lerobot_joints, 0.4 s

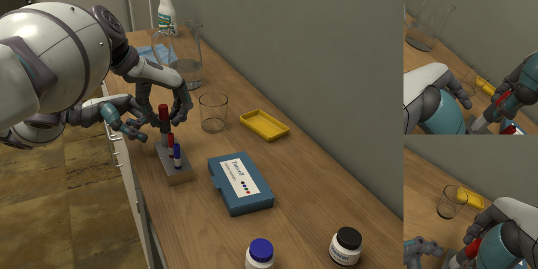R joints 143 19 -102 102 -111 69 -102, 758 140 118, 0 0 -100, 98 22 0, 27, tips 21 35 153, 34 82 155, 9 82 155. L joints 52 34 -26 138 -9 -80 122, 716 163 74, 78 -50 -38, -54 -84 1, 27, tips 22 -25 153, 22 -90 154, 8 -54 93. Torso joints 285. Base. Camera 797 -548 556, 6 81 -58, 100 -9 -2
{"right_j1.pos": 143.3, "right_j2.pos": 18.7, "right_j3.pos": -102.0, "right_j4.pos": 102.0, "right_j5.pos": -111.4, "right_j6.pos": 69.1, "right_j7.pos": -102.3, "right_grip.pos": 22, "right_thumb_x.pos": 21.2, "right_thumb_y.pos": 34.7, "right_thumb_z.pos": 153.0, "right_index_x.pos": 33.8, "right_index_y.pos": 81.8, "right_index_z.pos": 154.6, "right_middle_x.pos": 8.7, "right_middle_y.pos": 81.9, "right_middle_z.pos": 154.8, "left_j1.pos": 52.5, "left_j2.pos": 34.4, "left_j3.pos": -26.0, "left_j4.pos": 137.7, "left_j5.pos": -8.9, "left_j6.pos": -80.1, "left_j7.pos": 122.4, "left_grip.pos": 23, "left_thumb_x.pos": 21.8, "left_thumb_y.pos": -25.0, "left_thumb_z.pos": 153.3, "left_index_x.pos": 22.2, "left_index_y.pos": -90.2, "left_index_z.pos": 154.1, "left_middle_x.pos": 8.3, "left_middle_y.pos": -54.3, "left_middle_z.pos": 92.9, "t1.pos": 285.0, "forward.pos": 0.0, "left.pos": 0.0, "turn_left.pos": 0.0}

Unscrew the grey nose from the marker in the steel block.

{"right_j1.pos": 144.6, "right_j2.pos": 6.4, "right_j3.pos": -103.6, "right_j4.pos": 91.5, "right_j5.pos": -103.3, "right_j6.pos": 97.0, "right_j7.pos": -60.3, "right_grip.pos": 27, "right_thumb_x.pos": 21.3, "right_thumb_y.pos": 31.6, "right_thumb_z.pos": 153.0, "right_index_x.pos": 33.8, "right_index_y.pos": 84.0, "right_index_z.pos": 154.6, "right_middle_x.pos": 8.7, "right_middle_y.pos": 84.1, "right_middle_z.pos": 154.8, "left_j1.pos": 52.5, "left_j2.pos": 34.4, "left_j3.pos": -26.0, "left_j4.pos": 137.7, "left_j5.pos": -8.9, "left_j6.pos": -80.1, "left_j7.pos": 122.4, "left_grip.pos": 23, "left_thumb_x.pos": 21.4, "left_thumb_y.pos": -24.7, "left_thumb_z.pos": 153.1, "left_index_x.pos": 21.8, "left_index_y.pos": -91.1, "left_index_z.pos": 154.3, "left_middle_x.pos": 8.2, "left_middle_y.pos": -54.3, "left_middle_z.pos": 93.3, "t1.pos": 284.8, "forward.pos": 0.2, "left.pos": 0.1, "turn_left.pos": 0.0}
